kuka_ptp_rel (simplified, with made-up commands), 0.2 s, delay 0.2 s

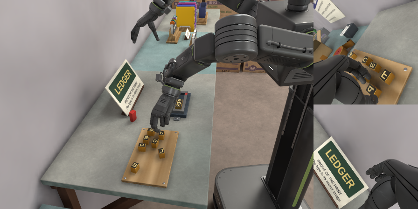R joints 122 52 -110 108 79 -68 58, 554 -210 245, 0 0 -100, 100 0 0, 81, tips 13 -10 103, 18 89 104, 3 90 105, -11 90 102, -24 88 86. L joints 114 17 -134 103 76 -74 135, 533 134 58, -1 -1 -100, -66 -75 1, 30, tips 13 -18 105, 20 -60 105, 5 -60 105, -9 -34 55, -19 -33 48. Torso joints 710. Base. Camera 572 843 639, -4 -82 -57, -100 8 -5

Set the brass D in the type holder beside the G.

L: PTP_REL {A1 -0.40, A2 0.12, A3 0.04, A4 -1.21, A5 0.73, A6 -0.55, A7 -0.08}
L: GRIP(30.2)
L: SET_little({little_x -0.1, little_y 0.0, little_z 1.0})
